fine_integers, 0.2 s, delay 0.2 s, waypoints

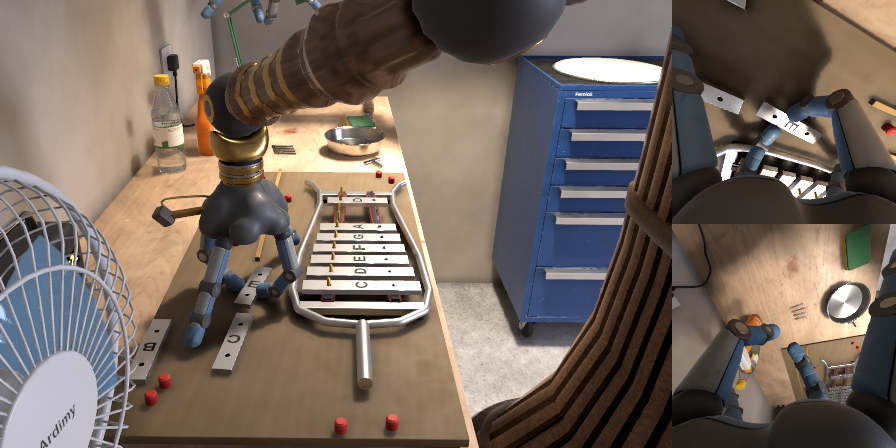R 728 -570 310, 0 0 -100, -54 84 0, 23, tips 0 -21 179, 146 0 158, 0 21 179, -144 0 159. L 671 181 16, 0 0 -100, 93 -37 0, 21, tips 0 20 164, 143 0 160, 0 -21 164, -146 0 157. Base. Camera 534 932 499, 1 -90 -44, -100 -1 0
72829,-56999,30995,-8885,30123,32,2253,0,-2128,17898,14604,2,15759,6,2085,17859,-14413,-4,15932,67084,18146,1622,26010,17570,-32,2094,0,1968,16380,14309,0,16024,13,-2086,16369,-14631,0,15733,0,0,0

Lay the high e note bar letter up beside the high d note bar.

72838,-56963,31003,-8886,30125,24,2251,0,-2108,17890,14601,2,15775,6,2105,17906,-14640,-5,15775,67096,18060,2001,25978,17644,86,339,0,1477,16030,14184,0,16045,9,-1354,15917,-13827,0,16396,0,0,0
